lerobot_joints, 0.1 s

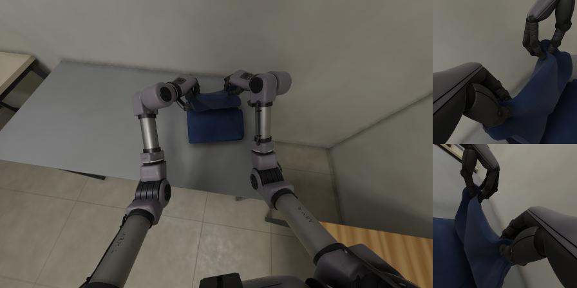R joints 40 -5 93 25 -85 -31, 673 -140 196, 29 16 -94, 72 62 32, 4, tips 15 52 121, 22 68 126, 5 74 124, -13 70 121, -32 67 110. L joints 42 -6 78 -155 69 149, 688 19 196, 30 -21 -93, -77 53 -36, 4, tips 15 -41 123, 21 -59 127, 5 -60 125, -12 -59 121, -29 -53 110. Torso joints 399. Base. Head -8 66. Camera 219 -8 689, 40 -6 -91, -14 -99 0
{"right_j1.pos": 40.4, "right_j2.pos": -4.9, "right_j3.pos": 93.0, "right_j4.pos": 25.2, "right_j5.pos": -84.6, "right_j6.pos": -30.7, "right_grip.pos": 5, "right_thumb_x.pos": 15.3, "right_thumb_y.pos": 51.5, "right_thumb_z.pos": 120.8, "right_index_x.pos": 22.4, "right_index_y.pos": 68.4, "right_index_z.pos": 126.0, "right_middle_x.pos": 5.0, "right_middle_y.pos": 73.6, "right_middle_z.pos": 124.2, "right_ring_x.pos": -12.8, "right_ring_y.pos": 69.6, "right_ring_z.pos": 120.9, "right_little_x.pos": -32.3, "right_little_y.pos": 67.1, "right_little_z.pos": 109.8, "left_j1.pos": 42.0, "left_j2.pos": -5.6, "left_j3.pos": 77.6, "left_j4.pos": -154.9, "left_j5.pos": 68.8, "left_j6.pos": 149.4, "left_grip.pos": 4, "left_thumb_x.pos": 15.1, "left_thumb_y.pos": -40.6, "left_thumb_z.pos": 123.0, "left_index_x.pos": 21.4, "left_index_y.pos": -58.5, "left_index_z.pos": 127.2, "left_middle_x.pos": 5.0, "left_middle_y.pos": -60.3, "left_middle_z.pos": 124.7, "left_ring_x.pos": -11.8, "left_ring_y.pos": -59.0, "left_ring_z.pos": 120.7, "left_little_x.pos": -29.2, "left_little_y.pos": -52.6, "left_little_z.pos": 109.8, "t1.pos": 398.6, "forward.pos": 0.0, "left.pos": 0.0, "turn_left.pos": 0.0, "pan.pos": -8.0, "tilt.pos": 66.0}

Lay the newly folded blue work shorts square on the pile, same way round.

{"right_j1.pos": 38.5, "right_j2.pos": -5.1, "right_j3.pos": 95.5, "right_j4.pos": 25.1, "right_j5.pos": -85.9, "right_j6.pos": -30.8, "right_grip.pos": 0, "right_thumb_x.pos": 19.2, "right_thumb_y.pos": 72.2, "right_thumb_z.pos": 109.0, "right_index_x.pos": 20.4, "right_index_y.pos": 48.2, "right_index_z.pos": 119.8, "right_middle_x.pos": 5.0, "right_middle_y.pos": 71.1, "right_middle_z.pos": 123.8, "right_ring_x.pos": -13.0, "right_ring_y.pos": 67.8, "right_ring_z.pos": 120.6, "right_little_x.pos": -32.4, "right_little_y.pos": 66.9, "right_little_z.pos": 109.8, "left_j1.pos": 39.8, "left_j2.pos": -5.5, "left_j3.pos": 80.2, "left_j4.pos": -154.7, "left_j5.pos": 70.0, "left_j6.pos": 149.4, "left_grip.pos": 0, "left_thumb_x.pos": 18.9, "left_thumb_y.pos": -67.3, "left_thumb_z.pos": 110.1, "left_index_x.pos": 19.4, "left_index_y.pos": -35.1, "left_index_z.pos": 117.5, "left_middle_x.pos": 5.0, "left_middle_y.pos": -53.4, "left_middle_z.pos": 121.5, "left_ring_x.pos": -11.8, "left_ring_y.pos": -56.9, "left_ring_z.pos": 119.9, "left_little_x.pos": -29.6, "left_little_y.pos": -52.4, "left_little_z.pos": 109.8, "t1.pos": 398.8, "forward.pos": 0.0, "left.pos": 0.0, "turn_left.pos": 0.0, "pan.pos": -8.0, "tilt.pos": 66.0}
